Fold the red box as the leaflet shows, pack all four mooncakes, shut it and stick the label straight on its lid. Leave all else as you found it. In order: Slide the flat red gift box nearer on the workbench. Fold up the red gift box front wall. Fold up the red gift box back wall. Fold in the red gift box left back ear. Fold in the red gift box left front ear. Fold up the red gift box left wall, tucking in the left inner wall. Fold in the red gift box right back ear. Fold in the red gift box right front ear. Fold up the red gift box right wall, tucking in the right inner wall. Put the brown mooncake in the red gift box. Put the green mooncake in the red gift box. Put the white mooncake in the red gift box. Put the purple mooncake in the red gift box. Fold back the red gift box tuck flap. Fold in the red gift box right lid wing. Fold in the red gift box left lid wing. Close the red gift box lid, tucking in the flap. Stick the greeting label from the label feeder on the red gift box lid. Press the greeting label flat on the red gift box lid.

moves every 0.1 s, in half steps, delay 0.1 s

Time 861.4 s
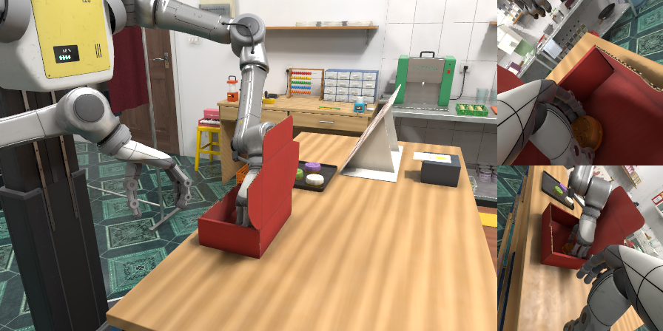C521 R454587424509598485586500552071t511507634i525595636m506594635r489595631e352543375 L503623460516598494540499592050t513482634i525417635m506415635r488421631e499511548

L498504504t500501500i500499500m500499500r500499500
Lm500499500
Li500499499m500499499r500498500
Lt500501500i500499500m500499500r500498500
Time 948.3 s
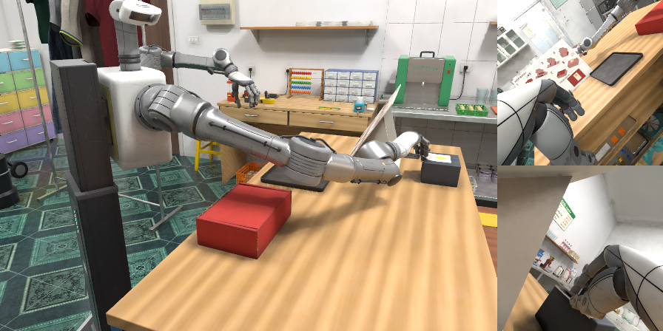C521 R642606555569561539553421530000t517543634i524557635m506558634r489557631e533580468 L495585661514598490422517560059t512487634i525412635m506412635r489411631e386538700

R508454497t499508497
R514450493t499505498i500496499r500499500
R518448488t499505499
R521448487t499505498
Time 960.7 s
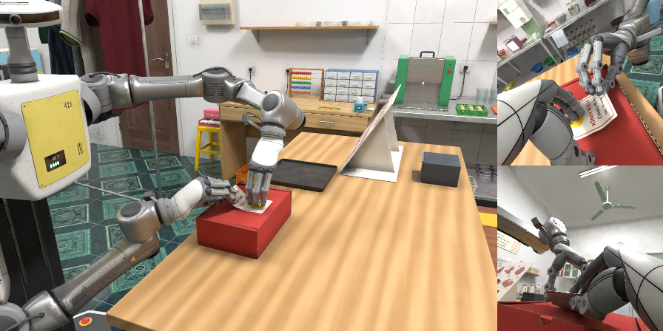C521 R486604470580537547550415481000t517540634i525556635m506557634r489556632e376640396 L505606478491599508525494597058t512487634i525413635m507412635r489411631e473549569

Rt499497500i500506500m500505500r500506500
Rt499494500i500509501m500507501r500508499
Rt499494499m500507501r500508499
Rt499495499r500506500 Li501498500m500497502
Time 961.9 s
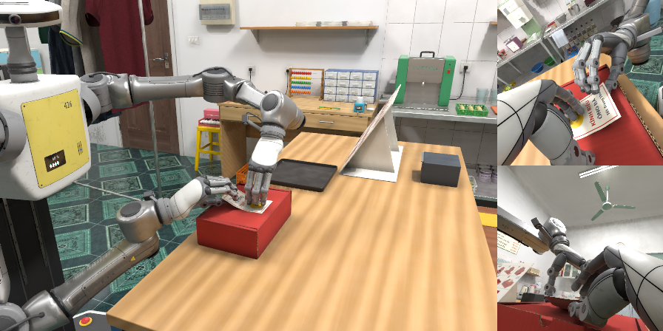C521 R486603470580536547550415481017t516533634i525566636m507566635r489567632e376640396 L505606478492599508524494597059t512487634i525410635m506412635r489411631e473549569

R485498504t500502500 Li500501500m500494502
R479496508
R474496510e491502500 Li499501501m499494502
R468496512e489504500
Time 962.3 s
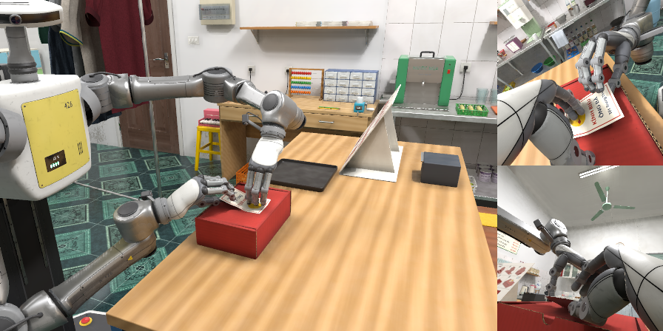C521 R484603471580536547550415481016t516534634i525566636m507566635r489567632e375641396 L504606478492599508525495597060t512487634i525411635m507410635r489411631e473549569

R463496514e484504502
R459498513500500500500e479506504 Lm498498501
R456496505e473504497
R450490489e467498481 Lm499499501
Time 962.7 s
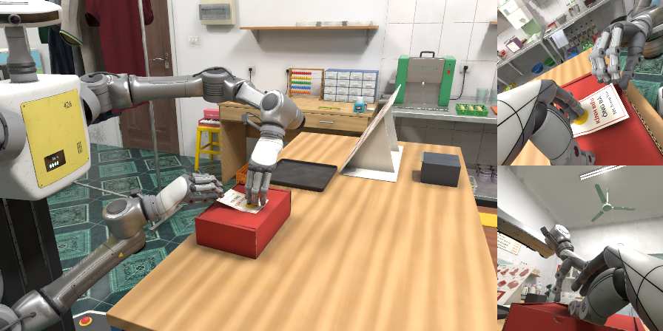C521 R476603474580536547550415481015t516535634i525566636m507566635r489567632e371642397 L504606478492599508525495597061t512487634i524412636m507409635r489411631e473549569

R457486483e473494477 Lm499500501
R478492490e486496487
Re499498497 Lm499501501
hold
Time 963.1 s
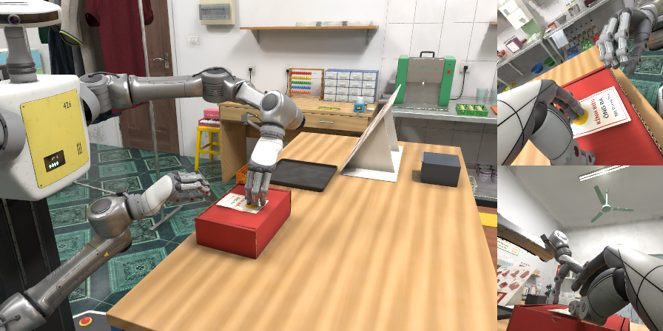C521 R469601472580536547550415481015t516535634i525566636m507566635r489567632e365642393 L504606478492599508525495597060t512487634i524412636m507409635r489411631e473549569

hold
Lm499502501
hold
R500500500
Lm498502501
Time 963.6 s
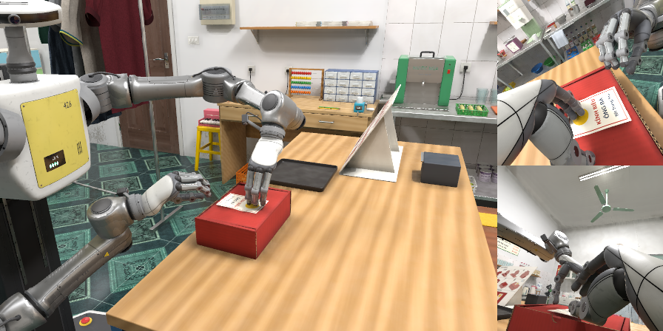C521 R469601472580536547550415481015t516535634i525566636m507566635r489567632e365642393 L504606478492599508525495597060t512487634i524412636m507409635r489411631e473549569

Lm498503501
R499500502
hold
R499498497t500498500i500502499m500502500r500502500 L500508504m499503501
R488484477t499495500i500506499m500505500r500505500 L500496504m499504501
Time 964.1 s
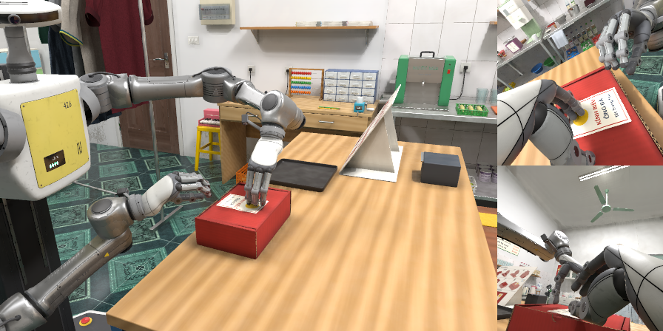C521 R469601472580536547550415481015t516535634i525566636m507566635r489567632e365642393 L504606478492599508525495597060t512487634i524412636m506410635r489411631e473549569

R479472454t499492500i500509500m500509500r500508500e486476452 L495484507
R473464442t498490500i500511500m500510500r500510500e480468441 L468484519503500497500
R471462441e476466441 L443490530500500496500m501499499
R468462444i500504500e472464444 L454502526499500497500m501498499
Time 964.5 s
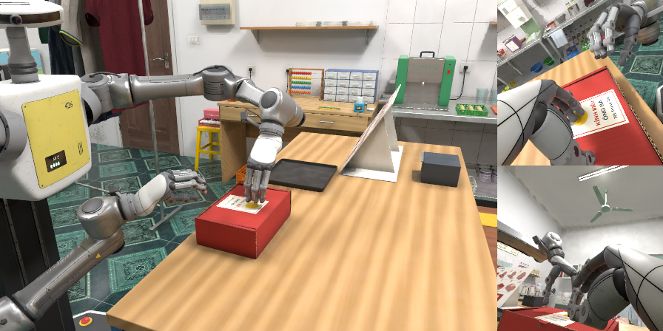C521 R466597463580536547550416481032t515527634i525575635m507575635r489575632e362637385 L502604480492599509525493597058t512487634i524412636m505414636r489411631e472546572

R472464444e469462447 L482510512
R476466441e468460449 L499516502
R477468444e466462454 L501516498
R482478466e479478473
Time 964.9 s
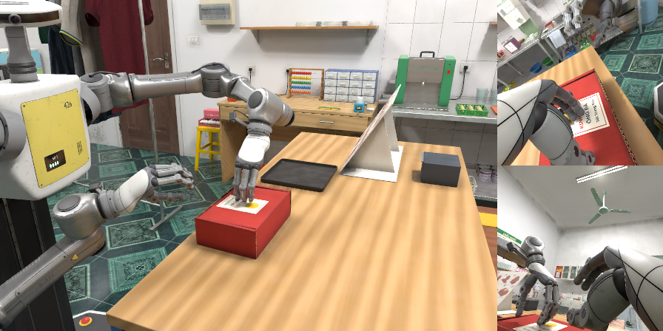C521 R460589451580537547550415481039t514523634i525579635m507578635r489579632e355629373 L497606483494599509525493597059t512487634i524412636m506412635r489411631e471546577

Re494494493 L497502503m500498501
L498490504
L493480506m501497501
L467480516
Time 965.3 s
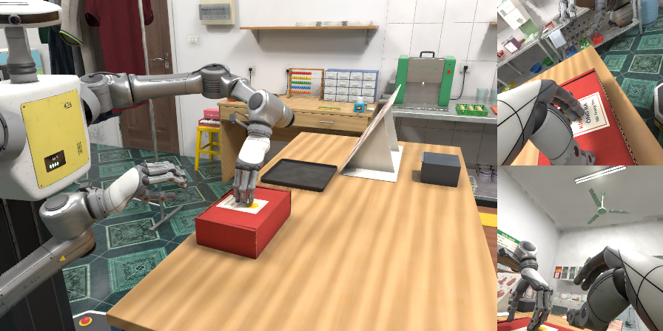C521 R458587446580536547550415481039t514523634i525579635m507578635r489579632e352626369 L497606483493599508525494597059t512487634i524412636m506412635r489411631e471547577

L441490524m500499500
L454504521m500501500
L483514510
L499518502
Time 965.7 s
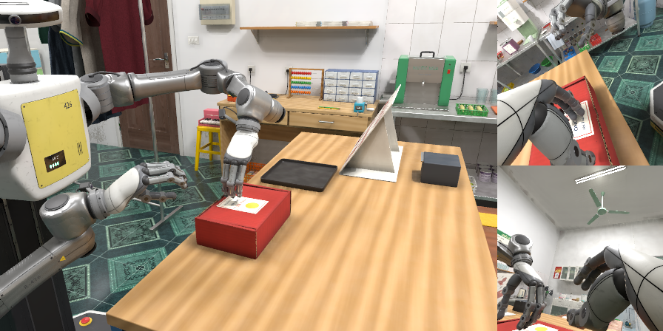C521 R458586447580536547549415481039t514523634i525579635m507578635r489579632e352626369 L489604486494599509525493597060t512487634i524412636m507411635r489411631e469544583

L500514500
L497506501
L498500504
L499476506m500499501
